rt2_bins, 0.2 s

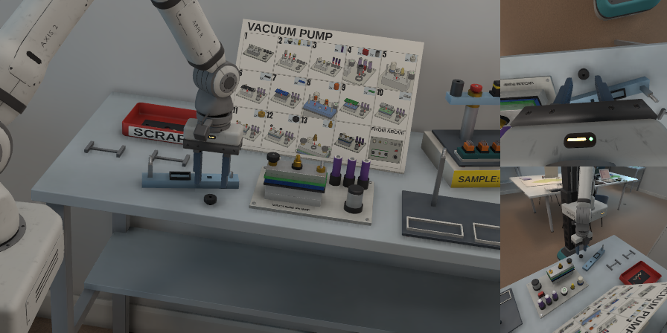R 409 -352 56, 1 -1 -100, 8 100 -1, 43. Base. Camera -1063 -479 863, 89 3 -46, 7 -99 7

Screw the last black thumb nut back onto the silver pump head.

0 128 128 119 128 128 128 156 128 128 128
